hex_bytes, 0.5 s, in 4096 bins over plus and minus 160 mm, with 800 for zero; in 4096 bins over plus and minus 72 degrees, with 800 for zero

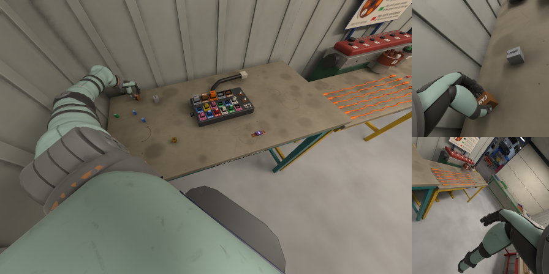R 580 196 -68, 0 100 0, 87 0 50, 81, tips 13 -10 103, 18 89 104, 3 90 105. L -421 527 637, 0 100 0, -41 0 -91, 19, tips 13 -22 104, 18 -53 105, 4 -54 105. Base. Camera 554, -3 84 54, 100 3 0

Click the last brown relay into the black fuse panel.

80480380180080080000080080080080080080080080080082D7E56467FF8007F1F3D8077D47F67F88377EA7FE82C7F3800800800
